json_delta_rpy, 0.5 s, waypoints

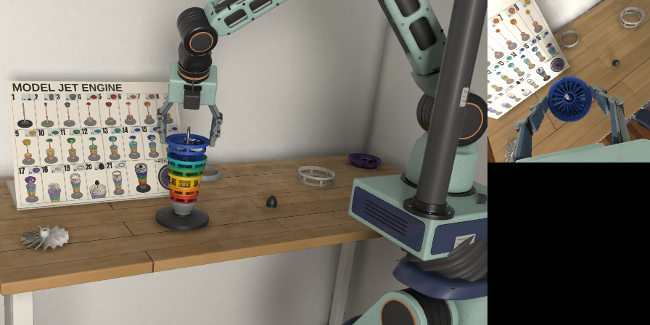R 377 412 961, 47 -19 -86, -38 -93 0, 95. Base. Camera -768 911 1300, 83 -47 -30, -46 -88 10

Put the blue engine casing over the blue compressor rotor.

{"arm": {"position": {"x": 0.0, "y": 0.0, "z": -18.0}, "rotation": {"roll": 0.2, "pitch": 0.1, "yaw": 0.2}, "grip": 0.62}, "base": {"forward": -0.1, "left": 0.2, "turn_left": 0.0}}
